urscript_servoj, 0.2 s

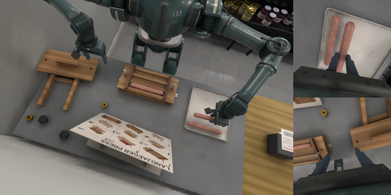R joints 138 65 -121 125 -67 91 57, 343 -270 202, -1 0 -100, -5 -100 0, 78. L joints 106 62 -115 94 -83 78 -63, 473 366 68, 0 0 -100, -100 5 0, 23. Torso joints 374. Base. Camera 729 18 835, -36 -2 -93, -20 98 6
servoj([2.4048, 1.1426, -2.1137, 2.1802, -1.1672, 1.5842, 0.9944]) # right
rq_move(75) # right
servoj([1.8469, 1.0832, -2.0137, 1.6394, -1.4528, 1.3639, -1.1077]) # left
rq_move(201) # left
set_torso([0.374])
set_base([0.000, 0.000, 0.0000])

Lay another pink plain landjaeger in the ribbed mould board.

servoj([1.8958, 1.0635, -1.9777, 1.7499, -1.4367, 1.4256, -0.9782]) # left
rq_move(205) # left
